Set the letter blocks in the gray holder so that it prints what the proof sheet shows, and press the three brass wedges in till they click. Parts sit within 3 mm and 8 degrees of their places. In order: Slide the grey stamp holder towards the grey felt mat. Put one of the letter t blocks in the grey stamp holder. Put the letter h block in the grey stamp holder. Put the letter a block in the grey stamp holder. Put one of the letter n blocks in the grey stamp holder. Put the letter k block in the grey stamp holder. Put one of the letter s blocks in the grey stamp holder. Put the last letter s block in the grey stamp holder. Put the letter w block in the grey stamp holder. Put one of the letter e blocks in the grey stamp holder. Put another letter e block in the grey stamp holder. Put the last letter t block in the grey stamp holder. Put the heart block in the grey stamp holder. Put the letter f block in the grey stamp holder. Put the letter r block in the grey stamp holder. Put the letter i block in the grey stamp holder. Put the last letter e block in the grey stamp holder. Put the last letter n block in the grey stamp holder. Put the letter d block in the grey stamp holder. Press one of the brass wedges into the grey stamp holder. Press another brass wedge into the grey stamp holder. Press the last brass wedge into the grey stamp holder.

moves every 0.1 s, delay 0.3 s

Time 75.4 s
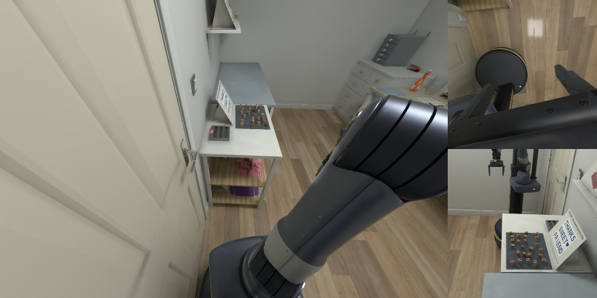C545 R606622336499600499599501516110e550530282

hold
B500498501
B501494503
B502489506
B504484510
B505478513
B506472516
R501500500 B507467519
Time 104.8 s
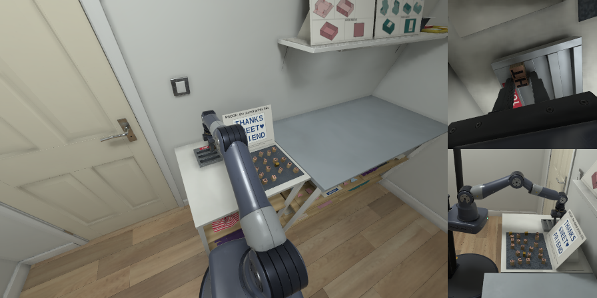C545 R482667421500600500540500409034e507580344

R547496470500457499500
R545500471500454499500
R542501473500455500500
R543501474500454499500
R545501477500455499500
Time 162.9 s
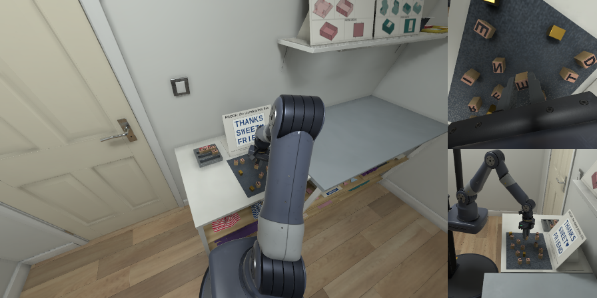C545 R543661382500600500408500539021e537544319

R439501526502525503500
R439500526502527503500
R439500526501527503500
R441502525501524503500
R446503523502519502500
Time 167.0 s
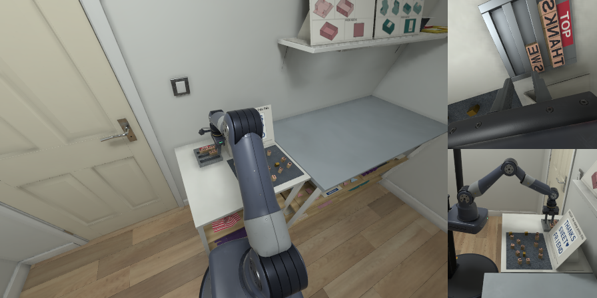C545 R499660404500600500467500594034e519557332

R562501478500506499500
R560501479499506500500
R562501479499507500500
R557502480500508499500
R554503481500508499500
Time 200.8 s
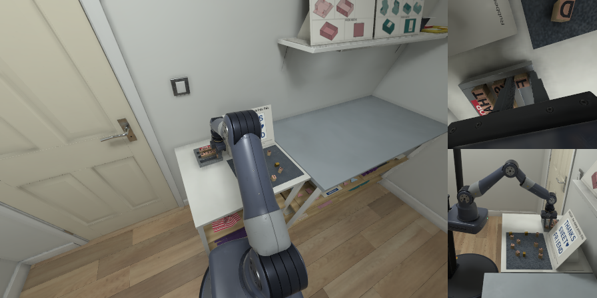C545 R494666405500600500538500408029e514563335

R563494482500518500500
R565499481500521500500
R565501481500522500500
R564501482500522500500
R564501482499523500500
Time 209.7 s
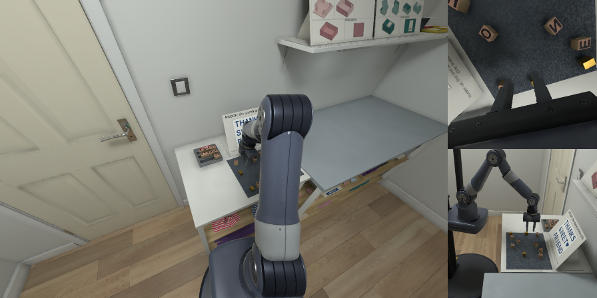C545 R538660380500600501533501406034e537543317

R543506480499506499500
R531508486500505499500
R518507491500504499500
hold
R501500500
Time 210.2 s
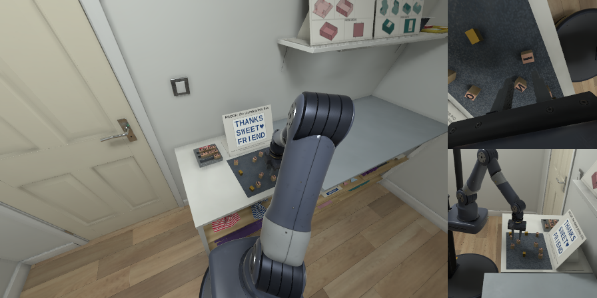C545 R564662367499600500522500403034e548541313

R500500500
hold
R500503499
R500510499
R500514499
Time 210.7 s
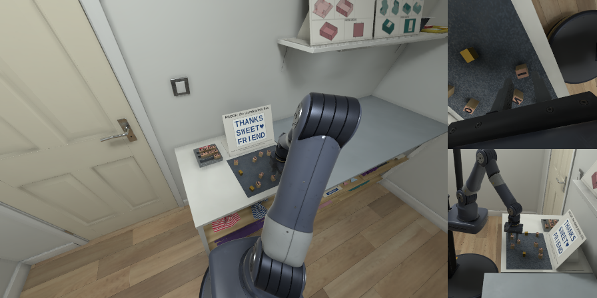C545 R568664366500600500520500402034e549542313

R500515500
R500512500
R500508500
R500503499500499500466
hold
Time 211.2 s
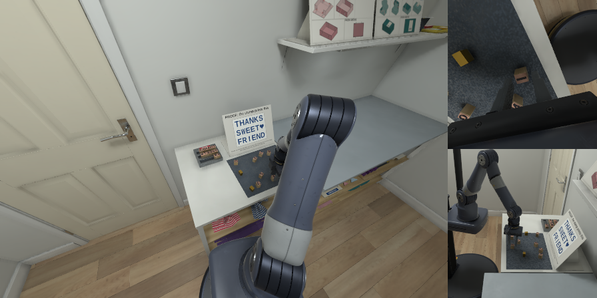C545 R568670366500600500520500402034e551545317

hold
hold
hold
hold
R500492500
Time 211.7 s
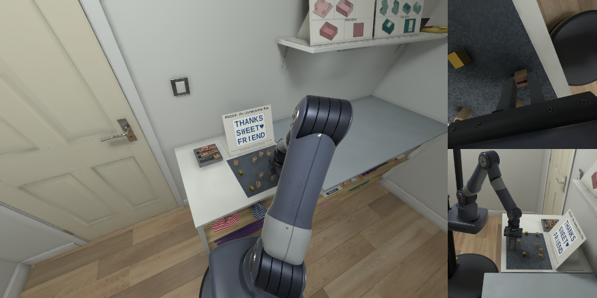C545 R568671366500600500521500402021e551545318

R500477499
R491467502500499500500
R476466509500497501500
R461474516501495501500
R450486520501493501500
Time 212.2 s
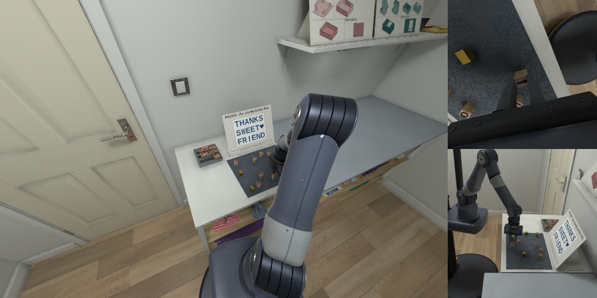C545 R566663366500600500521500402021e548541313

R444496522501493501500
R444500523502495501500
R444501523502496501500
R443501523502497501500
R443500523502498501500
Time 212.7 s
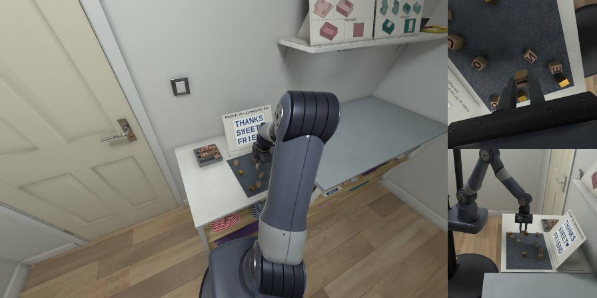C545 R540656377499600502532502405021e536541313

R443500523
R444500522502499502500
R443501523502498502500
R447501521
R452503519501498501500
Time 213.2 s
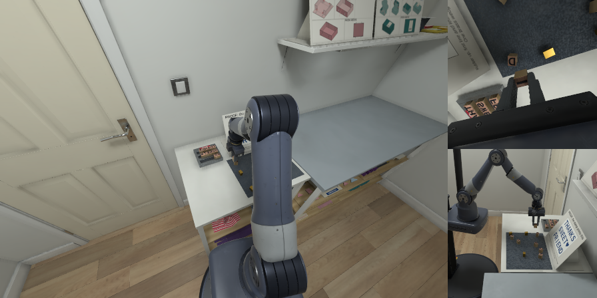C545 R509656390498600505535505406021e523547321

R462505515
R472507511501498500500
R483506507
hold
R500500500501500501500
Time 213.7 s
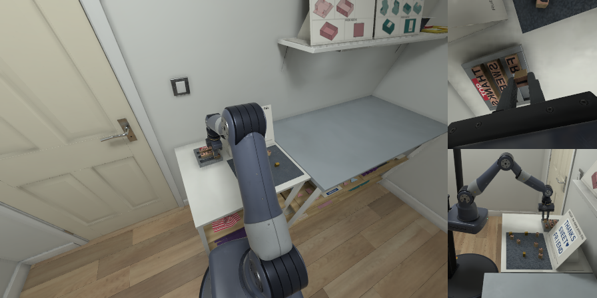C545 R485659400498600506538506408021e511556328

hold
hold
R501506500
R501512500
R501513499
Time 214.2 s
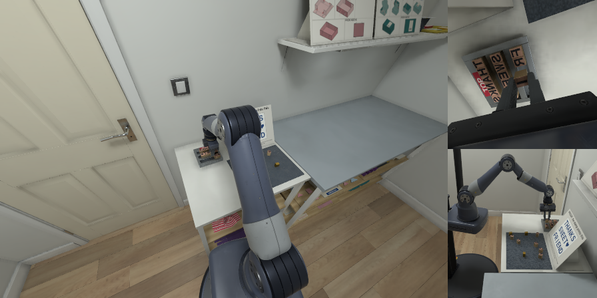C545 R484660401497600507539507408021e510557329

R501509499
R501506499
R501504499
R501502498
R502501497499500500500
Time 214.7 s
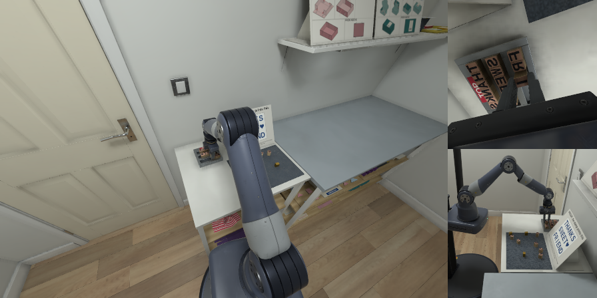C545 R484666401497600507539507408021e509560331

R502503500496500499500
R502506501494500497500
R502507501495500498500
R502504500
R502501500500500500500
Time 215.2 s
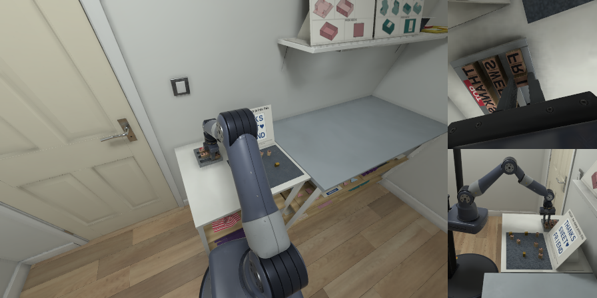C545 R484668401499600502539502408021e509563333

hold
hold
R501500499500500500510
R501500499500500500508
hold
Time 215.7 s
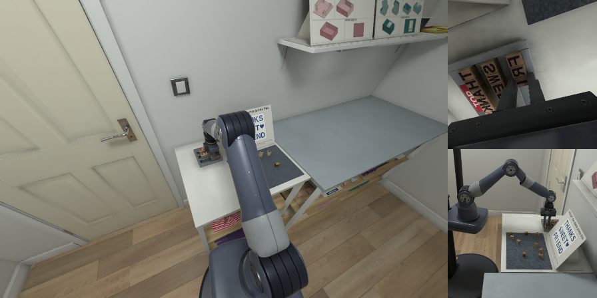C545 R484669401500600500539500408021e509564335

hold
R502491498501500500505
R505476496
R517470487
R536479474
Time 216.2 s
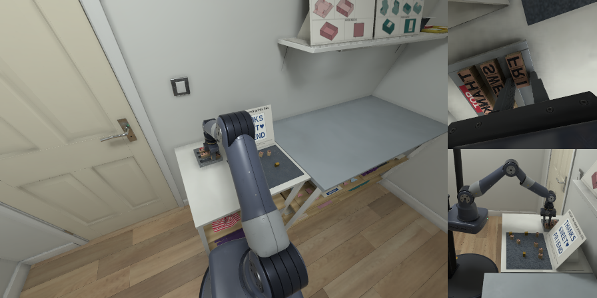C545 R485668401500600500539500408033e509563334

R550490465
R554497462
R554500461
R555501460
R554501461499501499500
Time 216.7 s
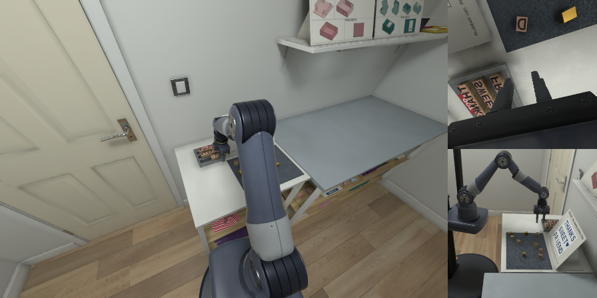C545 R504659387500600501539501408034e520548322

R554502461499503499500
R552503462500505500500
R548504465500506500500
R541506471499506499500
R531508479499506499500
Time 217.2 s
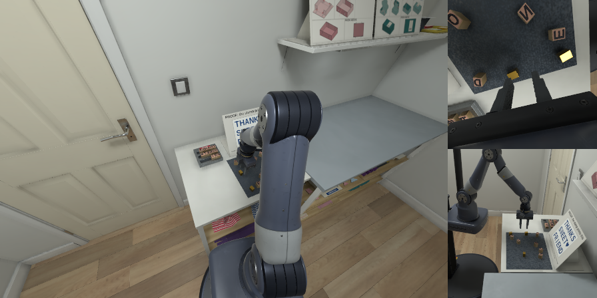C545 R533661366499600501535501406034e533538310

R518507488500504499500
R507503495
hold
R500500499
hold
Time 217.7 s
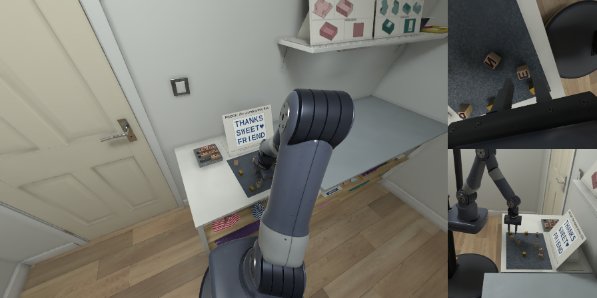C545 R546664356500600500527500404034e539537306

R500504499
R501510499500499500500
R501514500
R500514500
R500512500
R500508499
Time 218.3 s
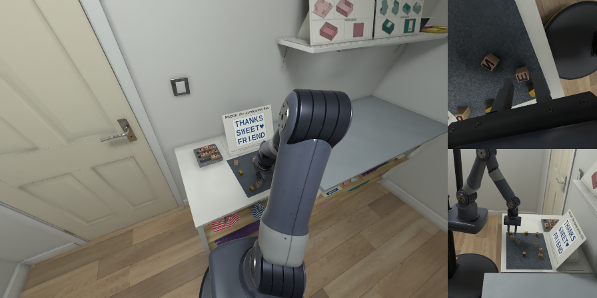C545 R547667356500600500528500404034e540538310

R501504500500500500466
hold
hold
R500499499
hold
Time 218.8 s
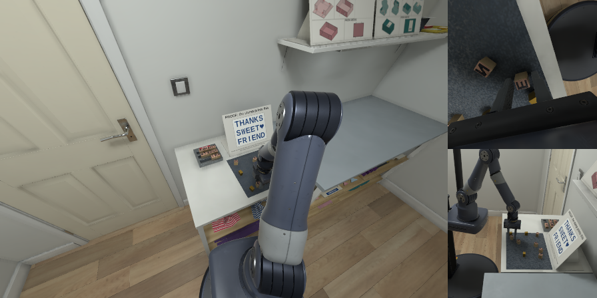C545 R547672356500600500528500404029e540540313

hold
R500491499
R500475499
R493466504500490500500
R480466513500474500500
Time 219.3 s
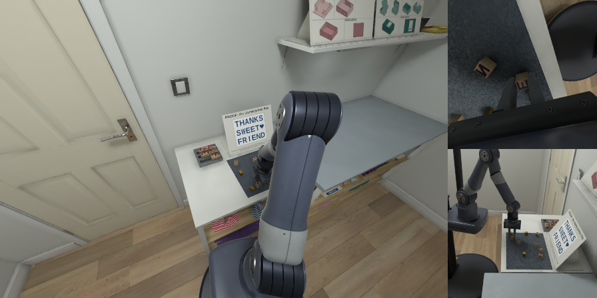C545 R547670356500600500528500404021e540540311

R469475519500461500500
R466488521501456500500
R467497520501455500500
R469500519501455500500
R470500519501454500500
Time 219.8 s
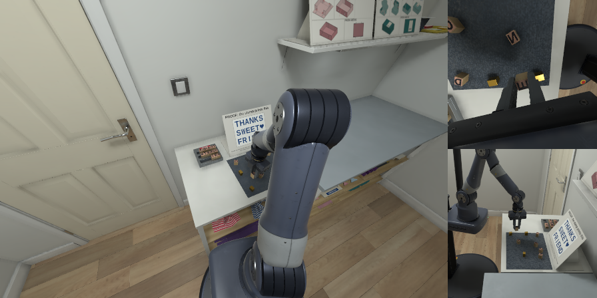C545 R535656363500600501572500431021e534536305

R471500518502454500500
R472500518502453500500
R472500518502453499500
R472500518502453499500
R472499517502453499500
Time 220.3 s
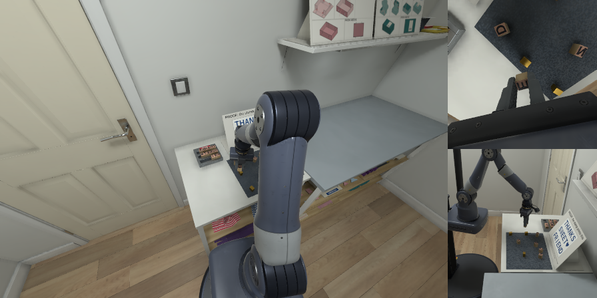C545 R519656374499600503599501511021e527539311

R472499517502454498500
R471500518502454498500
R469500519502454498500
R467500521502453498500
R466501522502455498500
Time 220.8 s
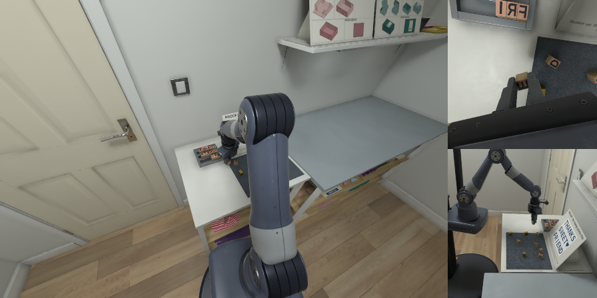C545 R501657385498600504546497589021e520544318

R463503523502455498500
R466505521502463499500
R473507516502474499500
R484506510502484500500
R493502504
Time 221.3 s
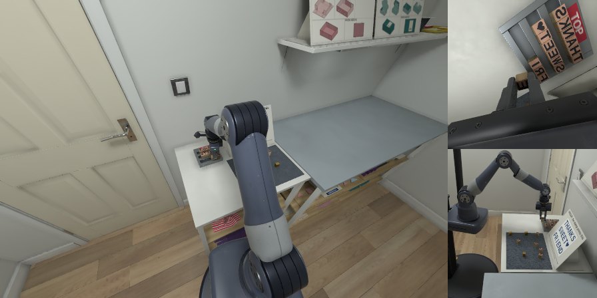C545 R484658396498600506475494597021e511554326

hold
hold
R502500499
R502503499
R501509500
R501513500
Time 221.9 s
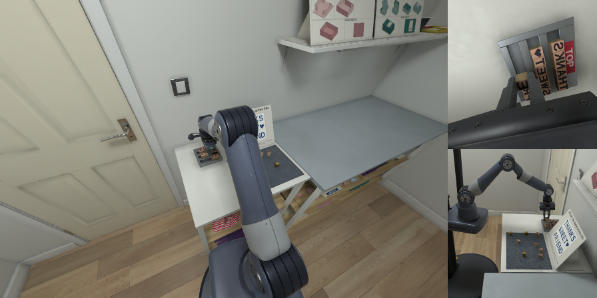C545 R479660399497600507461493592021e508557328

R501512499
R501508499500500500500
R501505499
R501503499
R501501497
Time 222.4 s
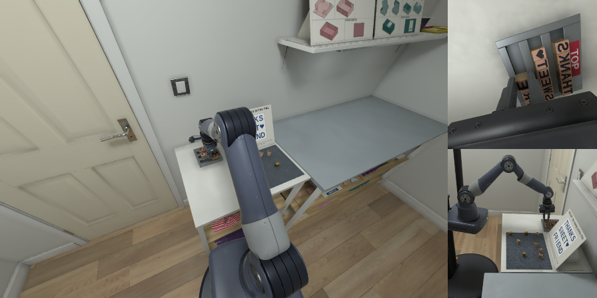C545 R480665399497600507462493592021e507559330

R501501498498500499500
R502504500495500498500
R502507501494500498500
R502506501
R502503500
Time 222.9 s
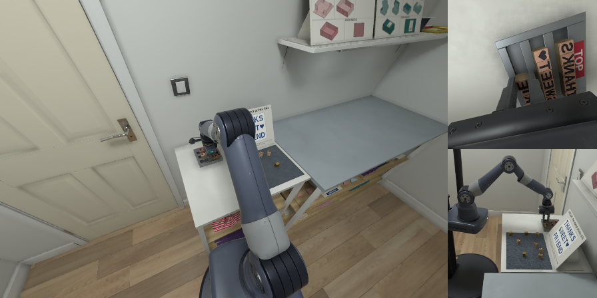C545 R480667399498600504461495592021e507562332

hold
hold
R501500499500499499510
R501500499500499499508
R501500500500500500500
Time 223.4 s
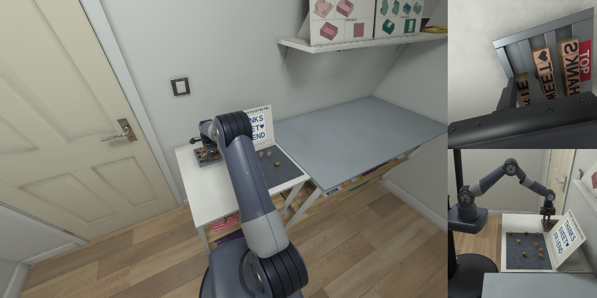C545 R480669400499600500461499592021e507564334

hold
R503490498500501500505
R506474497500502500500
R521470491500507500500
R543479482500515500500
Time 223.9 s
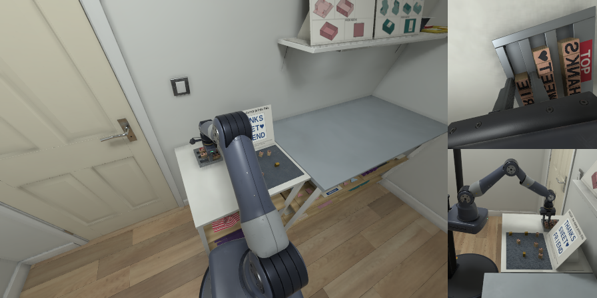C545 R481668399500600500461500592033e507564333

R557491477500521500500
R563497475500524500500
R563500475500527500500
R564501474500529500500
R562501475499529500500
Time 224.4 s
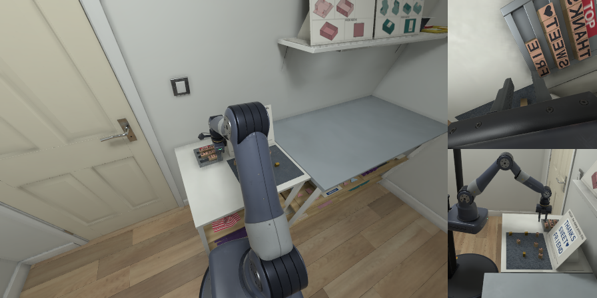C545 R500659392500600500485500599034e519550324

R563501475499530500500
R562503475500529500500
R557504476500526499500
R546506481500520499500
R533508487500514499500
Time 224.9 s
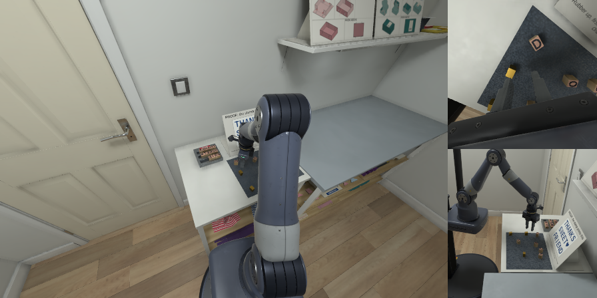C545 R534660378499600500540500592034e535542316

R520507492499508499500
R509503496
R502500499500501500500
hold
R500500500
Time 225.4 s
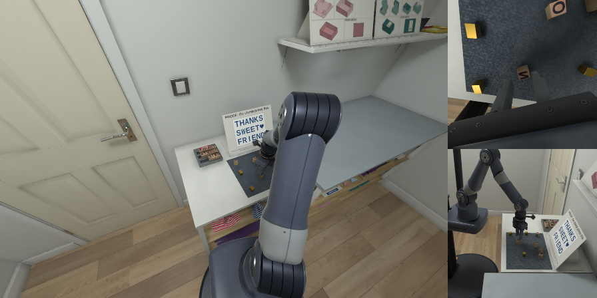C545 R553664370500600500564500577034e543542315

R499502501
R497506502500499500500
R497511502
R498515501
R500514500
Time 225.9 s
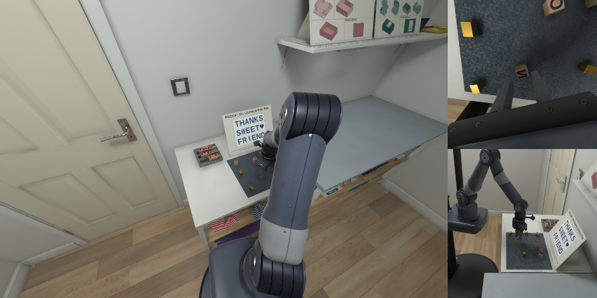C545 R552665371500600500565500576034e542543316

R500511499
R500505500500500500466
hold
R500500499
hold
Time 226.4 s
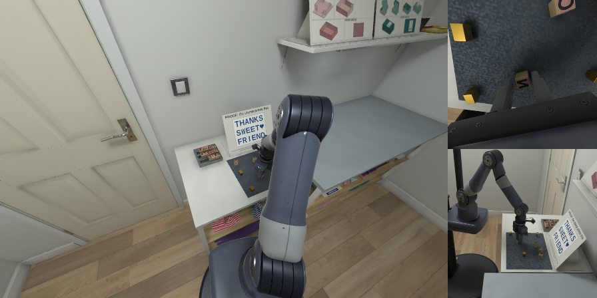C545 R552671371500600500564500577033e543546320

hold
hold
R500492499
R500476499
R491466503501496500500
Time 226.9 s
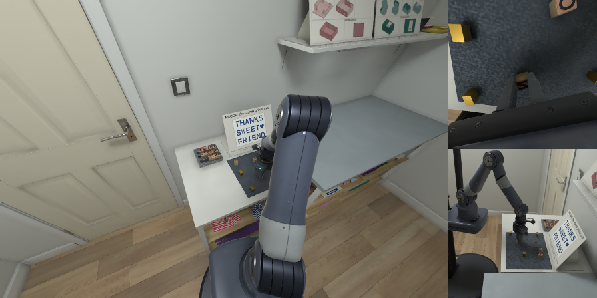C545 R552671371500600500564500577021e543546320

R474465508501489500500
R458475514501482500500
R446487518501476500500
R442497519501474501500
R441500520502473501500
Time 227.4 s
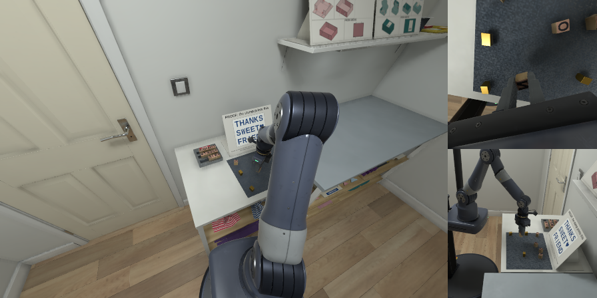C545 R538656376500600501547499588021e537540313

R440501521503473501500
R441500519502474500500
R441500519502474500500
R440500520503475500500
R445502519502478501500
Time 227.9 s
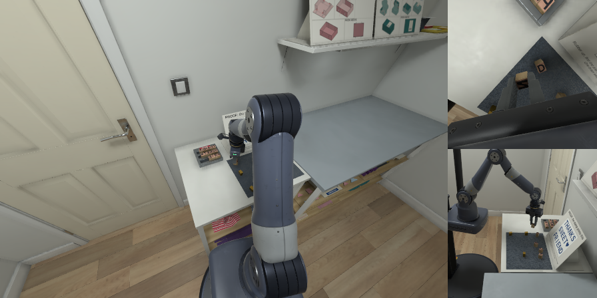C545 R509656386499600503503497600021e523545319

R449503517502482501500
R458506514502486500500
R470507510501491500500
R483506505501495500500
R493502502
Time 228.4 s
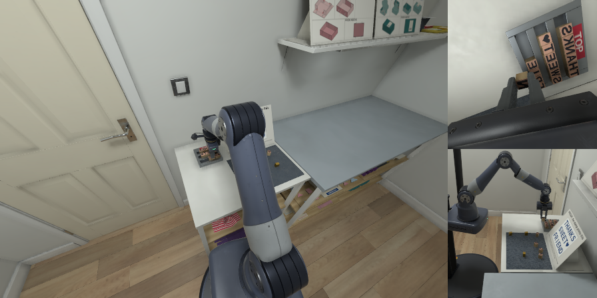C545 R480658396498600506465494594021e509554326

hold
hold
hold
hold
R502499499
R503499499
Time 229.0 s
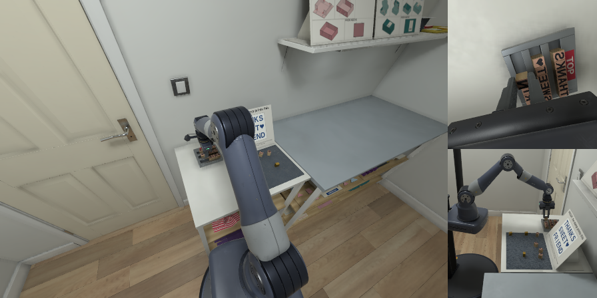C545 R475660398498600507461493592021e506557327

hold
hold
hold
R500505499
R500511499
R500512499
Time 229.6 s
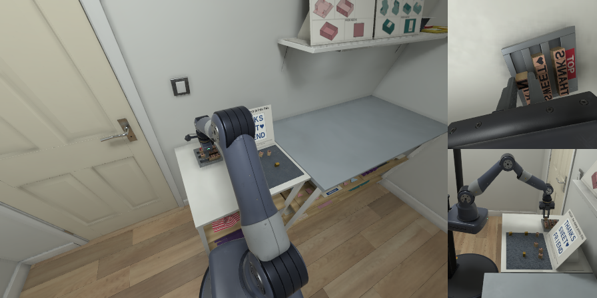C545 R476660398498600507461493592021e506557327

R500509499
R501506499500500501500
R501504499
R502501498
R502500497499500500500
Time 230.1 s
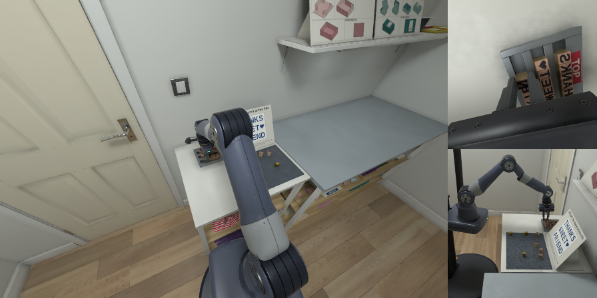C545 R475665397497600507461493592021e505559329

R502503499496500498500
R502507501493500497500
R502507501495500498500
R502504500
hold
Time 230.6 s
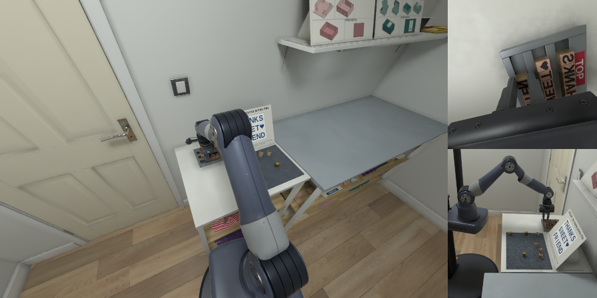C545 R476668398500600500461500592021e505563332

hold
R502501499500500500510
R502501499500500500508
hold
hold
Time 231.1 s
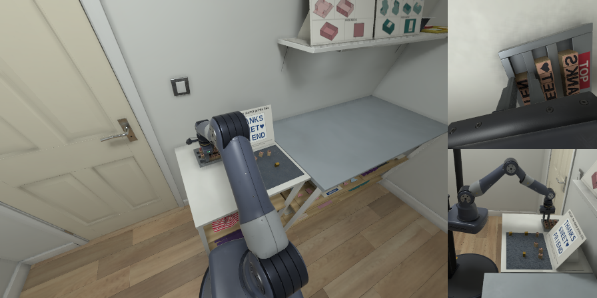C545 R476669398500600500461500592026e504564333

R502491499500502500505
R504476499500507500500
R514471499500518500500
R528479498500532500500
R537490497500542500500
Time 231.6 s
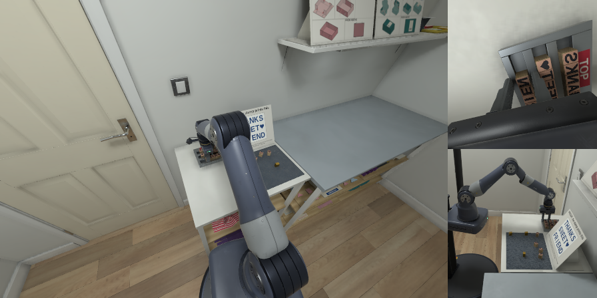C545 R477665398500600500465500594034e505562331

R535497496500545500500
R532500497500545500500
R532500497500546500500
R531501497500545501500
R532502497500545501500
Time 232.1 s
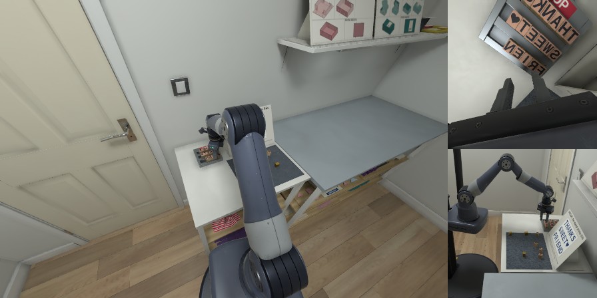C545 R494659397500600500539500592034e514555328

R533503497500545500500
R534504497500544500500
R533506497500539500500
R529507497500530500500
R520506498500519500500
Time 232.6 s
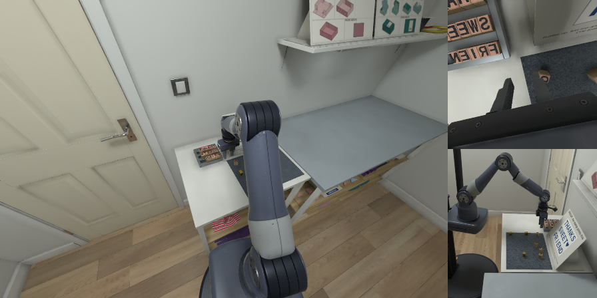C545 R511661395500600500595500531034e523552328

R508503499
hold
R500499499500500500500
hold
R501503499
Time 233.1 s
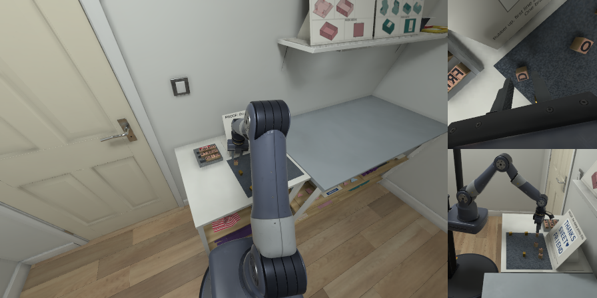C545 R519664395500600500600500501034e527553328

R501509499500499500500
R501514499
R500515499
R500512499
R500507499
R501503499500500500466
